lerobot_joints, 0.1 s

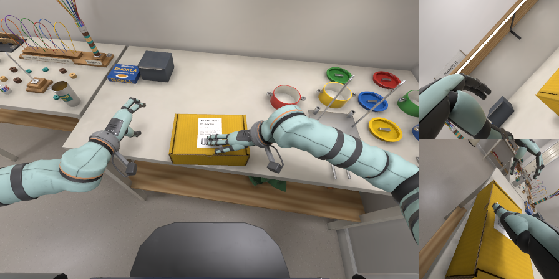R joints 40 47 -46 126 76 -80 23, 381 -77 66, 8 -4 -100, 35 94 -1, 25, tips 46 87 62, 23 121 81, 4 129 86. L joints 29 74 -55 139 -10 -65 111, 446 201 140, 65 -16 -74, -72 18 -67, 69, tips 12 2 104, 17 -80 105, 4 -80 105. Torso joints 260. Base. Head 0 52. Camera 122 1 552, 53 0 -85, 0 -100 0
{"right_j1.pos": 39.6, "right_j2.pos": 47.0, "right_j3.pos": -45.8, "right_j4.pos": 126.1, "right_j5.pos": 76.0, "right_j6.pos": -79.6, "right_j7.pos": 22.7, "right_grip.pos": 31, "right_thumb_x.pos": 46.5, "right_thumb_y.pos": 87.5, "right_thumb_z.pos": 62.4, "right_index_x.pos": 22.8, "right_index_y.pos": 120.9, "right_index_z.pos": 81.3, "right_middle_x.pos": 3.5, "right_middle_y.pos": 128.8, "right_middle_z.pos": 85.7, "left_j1.pos": 28.8, "left_j2.pos": 73.8, "left_j3.pos": -54.7, "left_j4.pos": 139.1, "left_j5.pos": -9.6, "left_j6.pos": -65.3, "left_j7.pos": 111.4, "left_grip.pos": 85, "left_thumb_x.pos": 12.4, "left_thumb_y.pos": 1.6, "left_thumb_z.pos": 104.2, "left_index_x.pos": 17.5, "left_index_y.pos": -80.0, "left_index_z.pos": 105.4, "left_middle_x.pos": 3.5, "left_middle_y.pos": -79.8, "left_middle_z.pos": 105.1, "t1.pos": 260.0, "forward.pos": 0.0, "left.pos": 0.0, "turn_left.pos": 0.0, "pan.pos": 0.1, "tilt.pos": 51.9}

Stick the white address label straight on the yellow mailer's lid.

{"right_j1.pos": 38.3, "right_j2.pos": 46.8, "right_j3.pos": -46.0, "right_j4.pos": 125.5, "right_j5.pos": 74.5, "right_j6.pos": -78.4, "right_j7.pos": 21.3, "right_grip.pos": 31, "right_thumb_x.pos": 46.6, "right_thumb_y.pos": 87.2, "right_thumb_z.pos": 62.6, "right_index_x.pos": 22.8, "right_index_y.pos": 120.1, "right_index_z.pos": 81.5, "right_middle_x.pos": 3.5, "right_middle_y.pos": 128.9, "right_middle_z.pos": 85.6, "left_j1.pos": 28.8, "left_j2.pos": 73.9, "left_j3.pos": -54.7, "left_j4.pos": 139.0, "left_j5.pos": -9.6, "left_j6.pos": -65.2, "left_j7.pos": 111.5, "left_grip.pos": 85, "left_thumb_x.pos": 12.5, "left_thumb_y.pos": 0.9, "left_thumb_z.pos": 104.2, "left_index_x.pos": 17.4, "left_index_y.pos": -79.2, "left_index_z.pos": 105.2, "left_middle_x.pos": 3.6, "left_middle_y.pos": -79.4, "left_middle_z.pos": 105.0, "t1.pos": 260.0, "forward.pos": 0.1, "left.pos": 0.2, "turn_left.pos": 0.0, "pan.pos": 0.0, "tilt.pos": 51.9}
